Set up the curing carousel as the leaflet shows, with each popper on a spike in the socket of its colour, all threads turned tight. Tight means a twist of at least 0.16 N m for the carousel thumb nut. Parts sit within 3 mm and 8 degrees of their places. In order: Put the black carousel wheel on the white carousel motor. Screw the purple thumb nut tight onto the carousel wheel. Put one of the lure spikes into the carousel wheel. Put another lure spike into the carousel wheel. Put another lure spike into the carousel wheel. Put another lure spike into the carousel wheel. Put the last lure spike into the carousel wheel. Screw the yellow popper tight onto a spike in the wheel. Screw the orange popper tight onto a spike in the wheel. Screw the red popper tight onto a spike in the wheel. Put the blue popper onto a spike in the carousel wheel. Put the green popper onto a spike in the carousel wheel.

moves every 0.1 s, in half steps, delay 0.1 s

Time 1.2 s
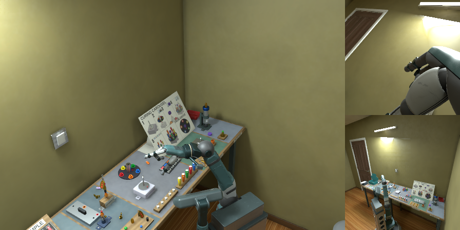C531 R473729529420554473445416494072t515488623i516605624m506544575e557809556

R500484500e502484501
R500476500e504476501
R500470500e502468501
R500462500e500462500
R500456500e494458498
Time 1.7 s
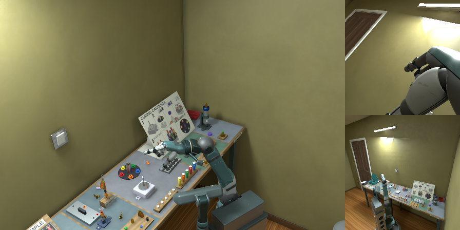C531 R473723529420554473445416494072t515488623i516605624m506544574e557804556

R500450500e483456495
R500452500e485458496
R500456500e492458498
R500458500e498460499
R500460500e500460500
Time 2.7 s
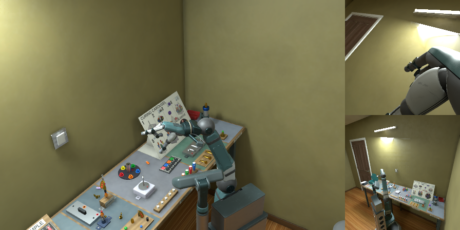C531 R473699529420554473445416494072t515488623i516605624m506544574e554781555

R500460500e504458501
R500458500e500458500
R502458501e500458500
R500460500e504460501
R500458500e500460500
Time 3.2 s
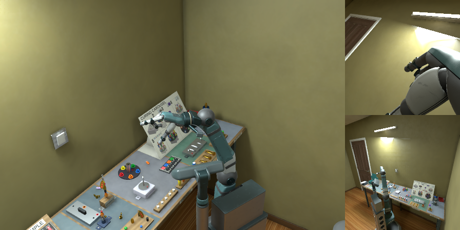C531 R473688529420554473445417494072t515488623i516605624m506544574e554770555

R500458500e500458500
R500458500e500458500
R502456501e498458499
R500460500e504460501
R498462499e504460501
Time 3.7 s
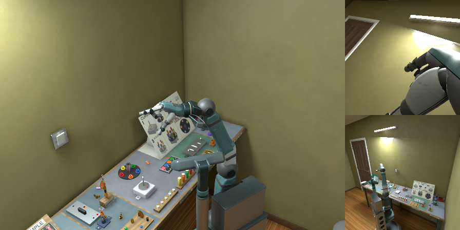C531 R473677529420554473445416494072t515488623i516605624m506544574e554758555

R500460500e500460500
R500460500e500460500
R500460500e502460501
R502458501e500460500
R500460500e500460500
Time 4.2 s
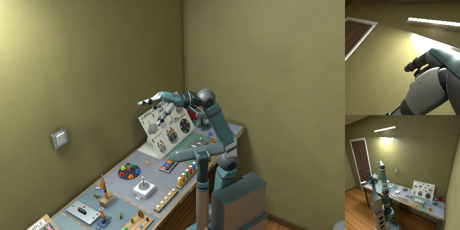C531 R473665529420554473445416494072t515488623i516605624m506544574e554747555

R500462500e504460501
R500460500e502460501
R500458500e498458499
R500462500e504460501
R500468500e515462504
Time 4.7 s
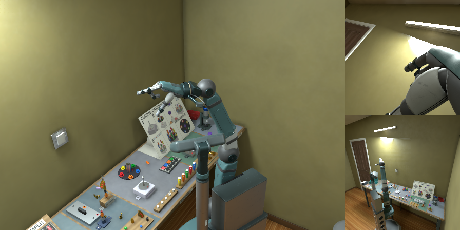C531 R472654529420554473445417494072t515488623i516605624m506544574e554736555

R502474501e521468506
R502482501e514478504
R500492500e502490501
hold
hold
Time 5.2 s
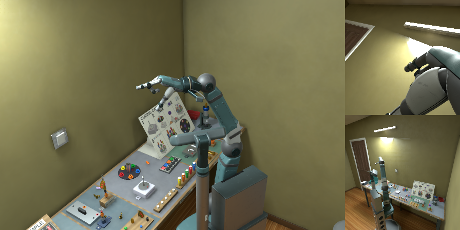C531 R473649529420554473445417494072t515488623i516605624m506544574e558729556

hold
R500498500
R500494500e498494499
R500488500e500488500
R500480500e502480501
R500472500e500472500
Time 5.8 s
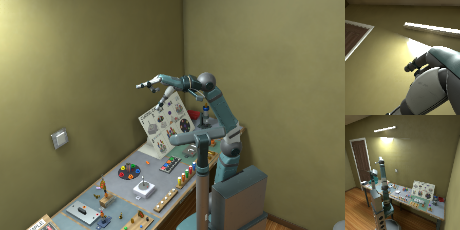C531 R473648529420554473445416494072t515488623i516605624m506544574e557728556

R500464500e500464500
R500458500e498460499
R500452500e490456497
R500446500e479454494
R500450500e485456496
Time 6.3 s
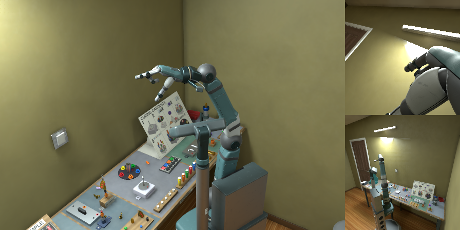C531 R473638529420554473445416494072t515488623i516605624m506544574e556718555

R500458500e498458499
R502460501e502460501
R500458500e498460499
R498460499e502460501
R500460500e504460501
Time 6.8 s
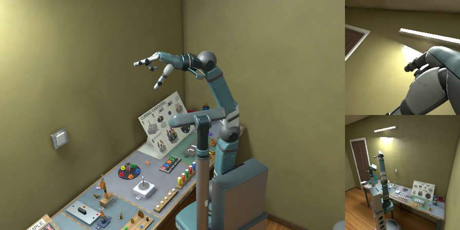C531 R473625529420554473445416494072t515488623i516605624m506544574e554706555

R502460501e506460502
R500458500e500458500
R500456500e494458498
R500458500e496460499
R500460500e502460501
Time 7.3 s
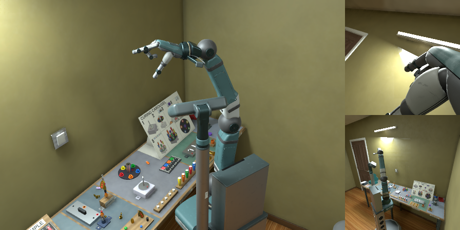C531 R473615529420554473445416494072t515488623i516605624m506544574e554695555

R500462500e506460502
R500458500e500460500
R500458500e500458500
R500458500e500458500
R502460501e504460501
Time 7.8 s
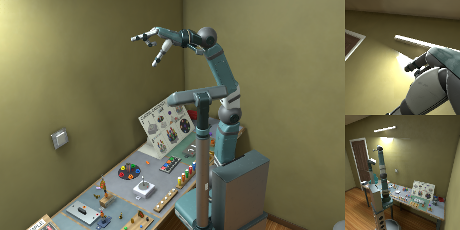C531 R472603529420554473445416494072t515488623i516605624m506544574e554684555

R500458500e500460500
R500460500e504460501
R500460500e504460501
R502460501e502460501
R500460500e500460500
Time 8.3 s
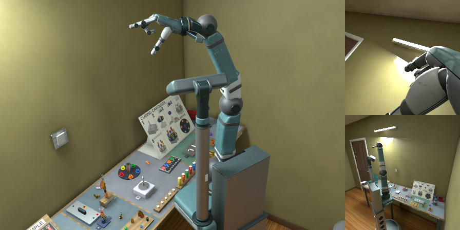C531 R473593529420554473445417494072t515488623i516605624m506544574e554672555

R498458499e498460499
R500458500e500458500
R500458500e500458500
R502458501e502458501
R500458500e500458500
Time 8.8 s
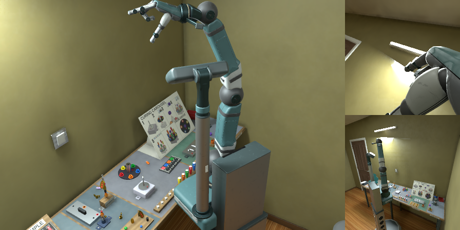C531 R473580529420554473445416494072t515488623i516605624m506544574e554661555

R500460500e504460501
R500466500e514462504
R500474500e523466506
R502480501e515476504
R502488501e502488501
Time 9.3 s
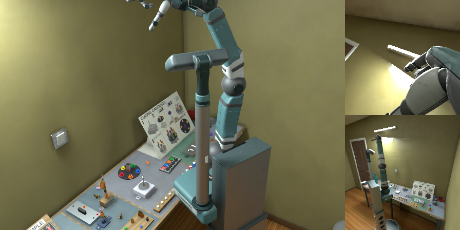C531 R472570529420554473445416494072t515488623i516605624m506544574e557650556

hold
hold
hold
hold
B500500504
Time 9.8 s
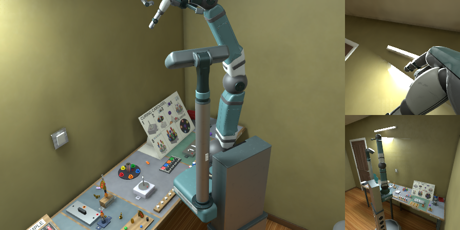C531 R473569529420554473445416494072t515488623i516605624m506544574e557649556

B500500514
B499500526
B499500537
B499500547
B498500556
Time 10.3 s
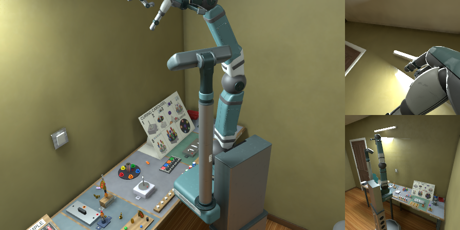C531 R474569523423554467446416490072t515488623i516605624m506544574e556649556

B498500563
B498500569
R501500498 B498500574
B498500577
B498500577
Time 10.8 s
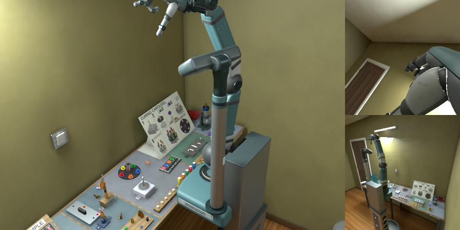C531 R480569504433554449450416477072t515488623i516605624m506544574e553649557

R500498500500500500500 B498500577
B498500575
R500500500 B498500570
B498500564
B498500558
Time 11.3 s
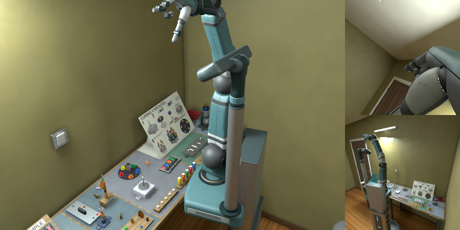C531 R495569484452554431460417463072t515488623i516605624m506544574e548649556

B498500549
B499500539
B499500528
B499500518
R498500501 B499500505
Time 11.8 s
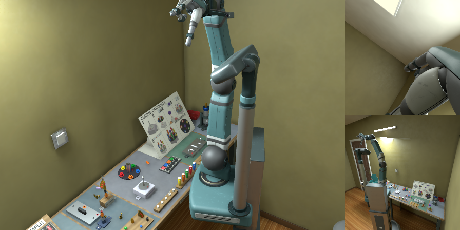C531 R505569476463554424466417457072t515488623i516605624m506544574e546649555

B496500491
B490500475
R503498501500500500500 B483501460
R506498501 B477501448
B472502439
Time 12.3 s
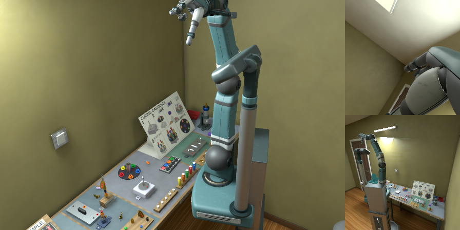C531 R505569479457554428462417460072t515488623i516605624m506544574e551649554

B470502433
R500500500 B469502431
B470502433
B472502438
R499500501500500500500 B476501447
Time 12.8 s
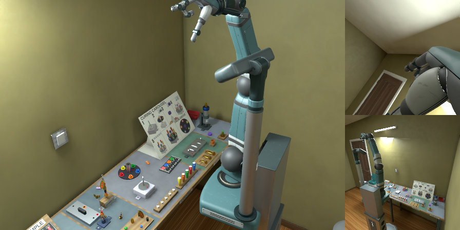C531 R508569487440554441453416471072t515488623i516605624m506544574e570649549

R497500500 B481501460
B488501473
B495500488
hold
hold
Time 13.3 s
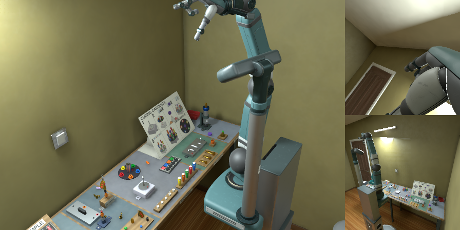C531 R509569490434554448450416476072t515488623i516605624m506544574e580649544

R501500498
hold
hold
hold
R480512501506504499500t500510501i500490501
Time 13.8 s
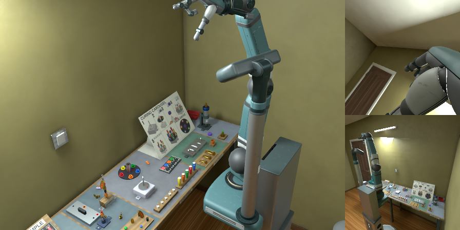C531 R509569490434554448450417476072t515488623i516605624m506544574e580649544

R456526501510510499500t500512501i500489501
R433540503514514497500t500514501i500486501
R420550511517518497500t500512500i500487500
R413556518519520496500t500513500i500487500
R414558524519518496500t500513500i500488500
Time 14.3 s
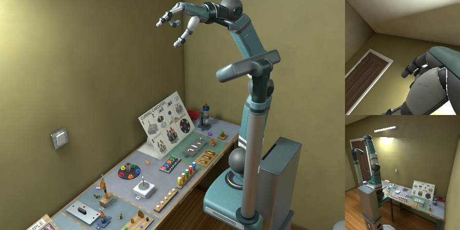C531 R496577492430560461447420473048t515503624i516589625m506544574e580649542

R416560528519518496500t500510500i500495500
R417562533519518493500t500503500i500495500
R418564539519518493500t500502500
R420564543518516495500
R425566546517516492500t500509499i500490499m500500498
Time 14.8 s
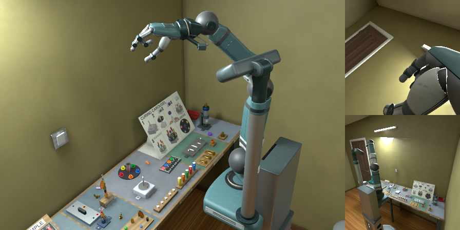C531 R471596501429569486437429468030t515516624i516576625m506544574e579648539

R429566551516516491500t500503500i500497500m501500500
R433568553514514493500t500499500i500502500m500500501
R436570556514514493500t500497500
R440570561516514491500
R443570563516514491500
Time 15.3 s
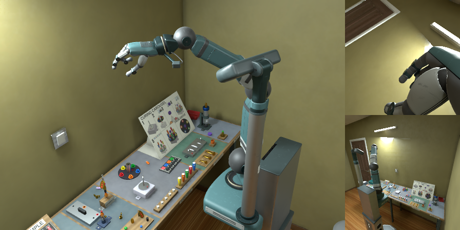C531 R452615515434575505428438468027t515518624i516576625m506544574e576648536

R446570565513512492500
R448572566513512492500
R451574569514512490500
R456574569512512489500
R460574570511510491500
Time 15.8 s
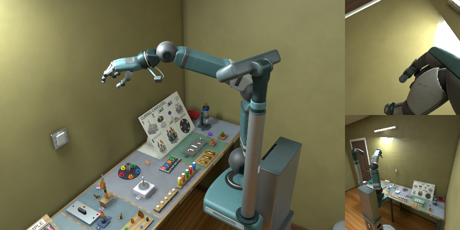C531 R438636533442579522419449469027t515518624i516576625m506544574e571647535

R464574572511510491500
R468578573511510491500
R470578574511510491500
R474578574509510490500
R476578575508510491500
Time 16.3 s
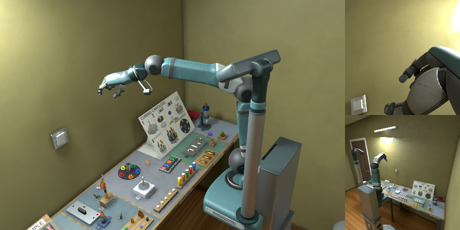C531 R429657552452581535412460473027t515518624i516576625m506544574e564647535

R480580573508510491500
R482580573508508488500
R485582572508508488500
R487584573507508490500
R491584574507508490500
